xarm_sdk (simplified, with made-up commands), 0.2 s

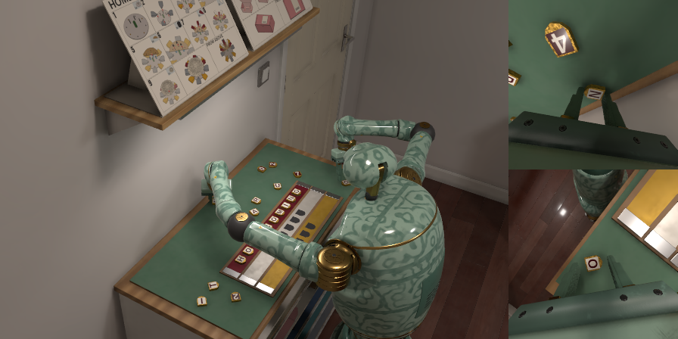R 379 -391 49, -24 15 -96, 55 84 0, 51. L 711 25 33, 24 -30 -92, 78 62 1, 34. Base. Camera -316 1269 1407, 45 -65 -61, -81 -59 3
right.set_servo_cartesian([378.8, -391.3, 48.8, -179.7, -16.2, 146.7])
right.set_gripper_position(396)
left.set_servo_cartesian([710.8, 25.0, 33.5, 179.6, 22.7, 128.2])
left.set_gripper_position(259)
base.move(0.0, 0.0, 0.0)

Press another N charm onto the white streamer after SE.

right.set_servo_cartesian([378.5, -391.4, 49.0, -179.7, -16.2, 146.7])
left.set_servo_cartesian([691.3, 23.3, 57.7, 179.6, 22.7, 126.2])
left.set_gripper_position(0)
base.move(0.1, -0.2, 0.0)
